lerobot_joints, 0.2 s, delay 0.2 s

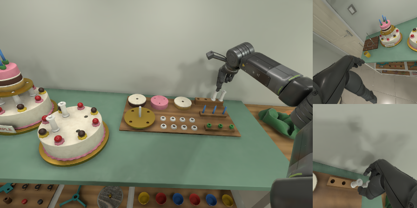R joints 127 78 -114 65 -110 67 -138, 493 -708 119, 0 0 -100, 61 -79 0, 22, tips 15 21 124, 15 72 125, 7 44 74, -10 40 66, -21 39 59. L joints 149 65 -98 94 96 -94 28, 462 371 356, 0 0 -100, -100 0 0, 96, tips 15 12 123, 21 -106 124, 4 -106 125, -13 -107 122, -28 -104 102. Torso joints 196. Base. Head -35 30. Camera 140 -53 475, 63 -50 -59, -57 -82 8
{"right_j1.pos": 126.7, "right_j2.pos": 78.1, "right_j3.pos": -114.0, "right_j4.pos": 64.8, "right_j5.pos": -110.4, "right_j6.pos": 67.0, "right_j7.pos": -138.2, "right_grip.pos": 23, "right_thumb_x.pos": 15.3, "right_thumb_y.pos": 21.1, "right_thumb_z.pos": 124.3, "right_index_x.pos": 15.3, "right_index_y.pos": 72.5, "right_index_z.pos": 125.1, "right_middle_x.pos": 6.6, "right_middle_y.pos": 43.7, "right_middle_z.pos": 73.9, "right_ring_x.pos": -10.1, "right_ring_y.pos": 40.2, "right_ring_z.pos": 65.7, "right_little_x.pos": -21.5, "right_little_y.pos": 38.7, "right_little_z.pos": 59.2, "left_j1.pos": 149.3, "left_j2.pos": 65.3, "left_j3.pos": -98.5, "left_j4.pos": 93.7, "left_j5.pos": 96.2, "left_j6.pos": -94.0, "left_j7.pos": 28.3, "left_grip.pos": 100, "left_thumb_x.pos": 15.0, "left_thumb_y.pos": 12.0, "left_thumb_z.pos": 123.1, "left_index_x.pos": 21.1, "left_index_y.pos": -105.7, "left_index_z.pos": 124.2, "left_middle_x.pos": 4.0, "left_middle_y.pos": -106.2, "left_middle_z.pos": 125.3, "left_ring_x.pos": -12.5, "left_ring_y.pos": -106.9, "left_ring_z.pos": 121.5, "left_little_x.pos": -28.1, "left_little_y.pos": -104.4, "left_little_z.pos": 102.2, "t1.pos": 196.4, "forward.pos": 0.0, "left.pos": 0.0, "turn_left.pos": 0.0, "pan.pos": -34.9, "tilt.pos": 29.7}

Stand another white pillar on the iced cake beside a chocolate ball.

{"right_j1.pos": 126.7, "right_j2.pos": 78.1, "right_j3.pos": -113.9, "right_j4.pos": 65.4, "right_j5.pos": -110.6, "right_j6.pos": 67.3, "right_j7.pos": -137.7, "right_grip.pos": 23, "right_thumb_x.pos": 15.4, "right_thumb_y.pos": 20.9, "right_thumb_z.pos": 124.3, "right_index_x.pos": 15.3, "right_index_y.pos": 72.4, "right_index_z.pos": 125.0, "right_middle_x.pos": 6.6, "right_middle_y.pos": 43.9, "right_middle_z.pos": 73.1, "right_ring_x.pos": -10.1, "right_ring_y.pos": 40.2, "right_ring_z.pos": 65.4, "right_little_x.pos": -21.0, "right_little_y.pos": 38.4, "right_little_z.pos": 59.0, "left_j1.pos": 149.3, "left_j2.pos": 65.3, "left_j3.pos": -98.5, "left_j4.pos": 93.7, "left_j5.pos": 96.2, "left_j6.pos": -94.0, "left_j7.pos": 28.3, "left_grip.pos": 100, "left_thumb_x.pos": 15.0, "left_thumb_y.pos": 12.0, "left_thumb_z.pos": 123.1, "left_index_x.pos": 21.1, "left_index_y.pos": -105.7, "left_index_z.pos": 124.2, "left_middle_x.pos": 4.0, "left_middle_y.pos": -106.2, "left_middle_z.pos": 125.3, "left_ring_x.pos": -12.5, "left_ring_y.pos": -106.9, "left_ring_z.pos": 121.5, "left_little_x.pos": -28.1, "left_little_y.pos": -104.4, "left_little_z.pos": 102.2, "t1.pos": 196.4, "forward.pos": -0.2, "left.pos": -0.1, "turn_left.pos": 0.0, "pan.pos": -34.8, "tilt.pos": 29.7}
